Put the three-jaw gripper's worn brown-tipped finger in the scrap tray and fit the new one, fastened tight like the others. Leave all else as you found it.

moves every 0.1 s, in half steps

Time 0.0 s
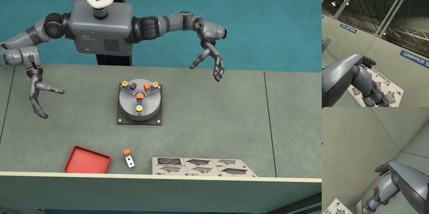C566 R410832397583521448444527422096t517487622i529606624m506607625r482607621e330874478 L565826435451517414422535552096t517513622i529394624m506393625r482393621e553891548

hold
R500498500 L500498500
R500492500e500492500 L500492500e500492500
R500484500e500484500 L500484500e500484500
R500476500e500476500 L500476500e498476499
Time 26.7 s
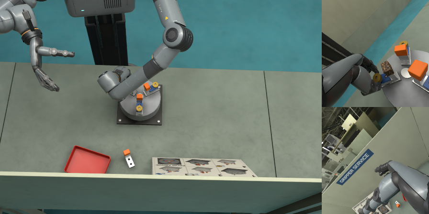C566 R437752391591522466461527412096t517487622i529606623m506607625r482607621e342795455 L478873442500600500476500403011t516473623i525435624m506456569r487460561e534777443

L501498498500394500500t503488497i499510497m500500497r500500497
L500498500499418502500t503487497i499511497m500500497
L500500500501462503500t503486496i499512496m500500497r500499498
Lt504485496i499513496m500499498
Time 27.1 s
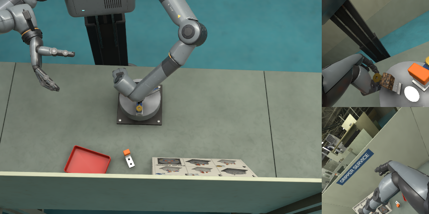C566 R437752391591522466461527412096t517487622i529606623m506607625r482607621e342794455 L478873441500600500532500405010t515472623i525435624m506456565r487460558e547779449

L499500502500500500500m500499498r500499499
hold
Lr500498499
L501498503500502500500t502492498i499507498r500499500
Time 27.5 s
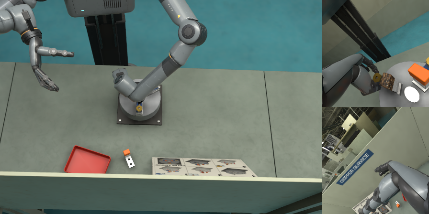C566 R437752391591521466461527412096t517487622i529606623m506607625r482607621e342794455 L478873441500600500532500405011t515472623i525435624m506455563r487458557e547779449

L499498502500506500500t499500500i500501500m500500501r500501500
L499500502500530500500t500501500i500499500
L499500502500568500500t500501500i500498500
L498500504500594500500t500501500i500498500
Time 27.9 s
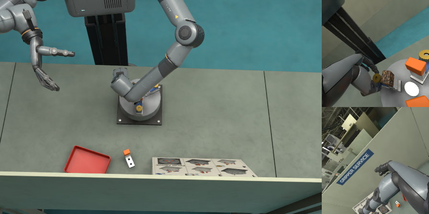C566 R437752391591522466461527412096t517487622i529606623m506607625r482607621e342794455 L478873442500600500508500400014t515475623i525434624m506455564r487459557e542779446

L498500504500604500500t500501500i500498500
L501498503500604500500i500499500e423478470
L504498502498604499500t501501500r500500501
L504500502498604499500t501502500i500499500m500501503r500500504
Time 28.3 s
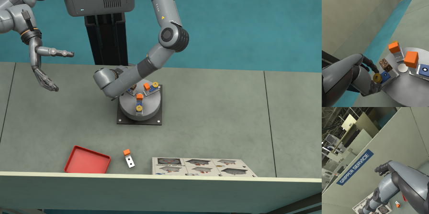C566 R436752391591521466461527412096t517487622i529606623m506607625r482607621e342794456 L478873442499600500437500422016t515476623i525432624m506455564r487459557e527774440

L503500504499606497500m500501505r500501505
L502498501501580498500t501501500i500498500m500501507r500501506
L500498500500540500500t501501500m500500506r500500505
Lm500500505r500500504
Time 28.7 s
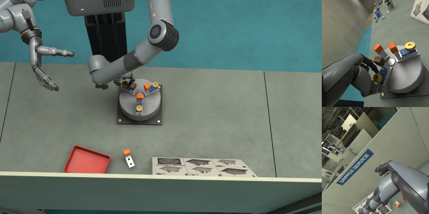C566 R437752391591521466461527412096t517487622i529606623m506607625r482607621e342794456 L478873443500600500406500467017t516477623i526430624m506457571r487460563e519770438

hold
hold
L500500500t501496500i500503500r500500501
L500500500500498500500
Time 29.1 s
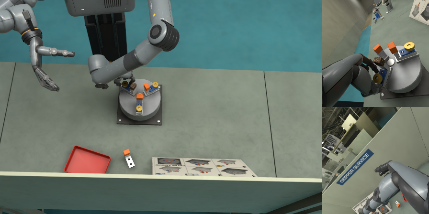C566 R437752391591522466461527412096t517487622i529606623m506607625r482607621e342794456 L479873443500600500405500468018t516478623i526430624m506457574r487460566e519770438

L500500500500496500500t501496500
L500500500t500497500i500503500
L500500500500496500500t500497500
L500500500500490500500t500501500i500499500
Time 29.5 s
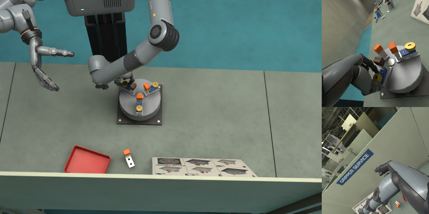C566 R437752391591521466461527412096t517487622i529606623m506607625r482607621e342794456 L478873443500600500406500466012t517474623i525433625m506457574r487460567e519770438

L500500500500458500500t501495499i500504499m500500499r500500499
L498500499500424500500t501489497i499510497m500500497r500500497
L498500499500402500500t501486496i499514496
L498500499500396500500m500500497r500500497
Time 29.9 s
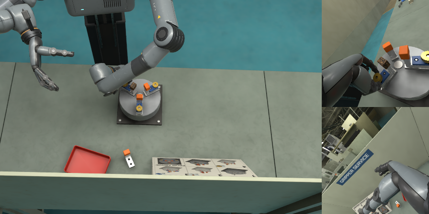C566 R436752391591521466461527412096t517487622i529606623m506607625r482607621e342794456 L478873442500600500433500426010t516472623i525434624m506457572r487460564e526775440

L500500500500394500500t502487497i499514496m500500497r500500497
L500500500499394502500t503486497m500500497r500500497e570512526
L500500500499394502500t504486497m500500497r500500497
L499500497500402500500i499512496m500500497r500500497
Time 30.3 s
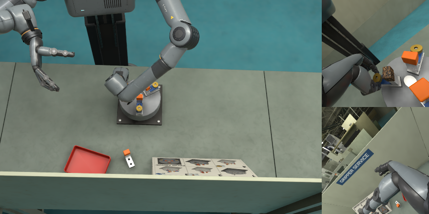C566 R437752391591522466461527412096t517487622i529606623m506607625r482607621e342794455 L478873442500600499506499400010t515472623i525435624m506456568r487460561e541778446

L500500500502440501500
L500500500501480503500m500500497r500499498
hold
hold
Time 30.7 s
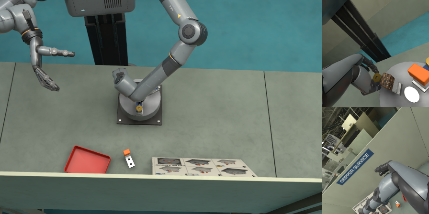C566 R437752391591522466461527412096t517487622i529606623m506607625r482607621e342794455 L478873441500600500532500405010t515472623i525435624m506456565r487459558e547779449

Lm500499499r500499499
hold
L499500502500502500500t502493498i500506498
L499500502500506500500t500499500i500501500m500501501r500501501
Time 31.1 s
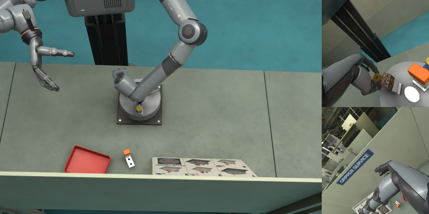C566 R437752391591522466461527412096t517487622i529606623m506607625r482607621e342794455 L478873441500600500532500405011t516472623i525435624m506456564r487458557e547779449

L501500503500530500500t500501500i500499500
L501500503500566500500t500501500i500498500
L498502504498594499500t500502500i500498500
L498500504498604499500t500502500i500497500
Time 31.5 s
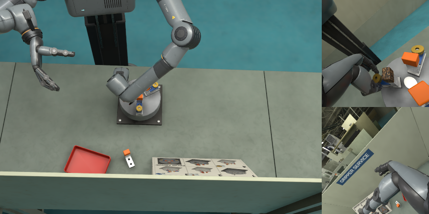C566 R437752391591522466461527412096t517487622i529606623m506607625r482607621e342794455 L478873442499600500489500401014t516475623i525433624m506457565r487459558e538778444

L498498504501604498500i500499500
L501498503501602498500t500502500i500499500m500500503r500500503
L504500502500604500500t501502500i500499500m500500506r500501505
L504500502498604499500m500500506r500501506
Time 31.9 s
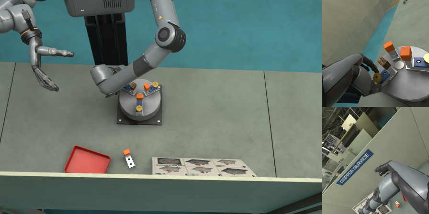C566 R437752391591521466461527412096t517487622i529606623m506607625r482607621e342794455 L478873443499600500424500436017t516477623i526431624m506457568r487460561e524774439

L504498502499582497500i500499500m500500506r500500505
L500498500501540498500
L500500500500510500500m500499503r500500502
hold
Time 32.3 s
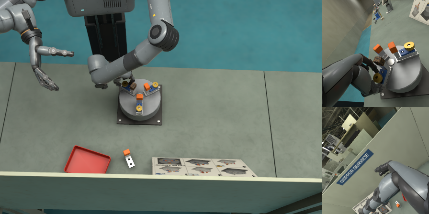C566 R436752391591521466461527412096t517487622i529606623m506607625r482607621e342794455 L478873443500600500405500468018t516478623i526430624m506457574r487460566e519770438

Lr500500501
Lt501495500i500503500
hold
L500500500500498500500t500496500
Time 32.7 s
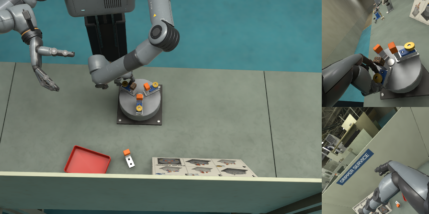C566 R437752391591522466461527412096t517487622i529606623m506607625r482607621e342794455 L478873443500600500405500468014t517475623i525432624m506456575r487460567e519770438

L500500500500496500500t500501500i500503500
L500500500500496500500
Lt500498500i500501500
L500500500500476500500t501492499i500505499m500500498r500500498
